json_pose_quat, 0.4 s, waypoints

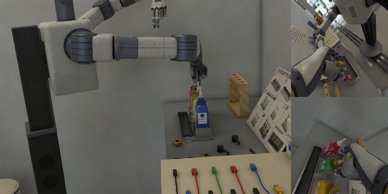R 635 52 194, 1 -1 -100, 63 78 0, 47, tips 15 16 124, 24 77 126, 6 77 125, -10 41 66, -21 39 59. L 531 240 493, 0 0 -100, 50 87 0, 50, tips 15 -14 124, 24 -79 125, 6 -79 125, -10 -40 66, -22 -39 59. Base. Camera -142 -1372 587, 32 91 -26, 93 -36 -9
{"right": {"position": [0.635, 0.052, 0.194], "rotation": [0.004, 0.333, 0.943, -0.003], "gripper": 0.047, "thumb": [0.015, 0.016, 0.124], "index": [0.024, 0.077, 0.126], "middle": [0.006, 0.077, 0.125], "ring": [-0.010, 0.041, 0.066], "little": [-0.021, 0.039, 0.059]}, "left": {"position": [0.531, 0.240, 0.493], "rotation": [0.001, 0.257, 0.966, 0.001], "gripper": 0.050, "thumb": [0.015, -0.014, 0.124], "index": [0.024, -0.079, 0.125], "middle": [0.006, -0.079, 0.125], "ring": [-0.010, -0.040, 0.066], "little": [-0.022, -0.039, 0.059]}, "base": [0.000, 0.000, 0.000]}

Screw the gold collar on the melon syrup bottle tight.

{"right": {"position": [0.636, 0.051, 0.193], "rotation": [0.001, 0.037, 0.999, -0.001], "gripper": 0.046, "thumb": [0.015, 0.015, 0.124], "middle": [0.006, 0.078, 0.125], "ring": [-0.010, 0.040, 0.065]}, "left": {"middle": [0.006, -0.080, 0.125]}, "base": [0.000, 0.000, -0.001]}
